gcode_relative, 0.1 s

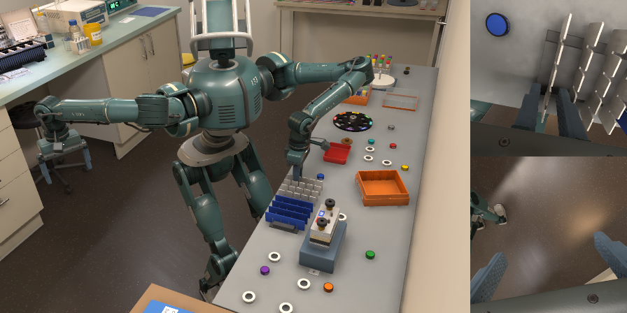R 57 -590 192, 0 0 -100, 0 -100 0, 110. L 352 63 41, -1 -1 -100, 51 -86 0, 22. Base. Camera 1226 -757 915, -70 46 -55, 57 82 -5

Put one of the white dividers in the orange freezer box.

T2 G91 G1 X0.0 Y0.0 Z0.0 A0.0 B0.0 C0.0 S0.0
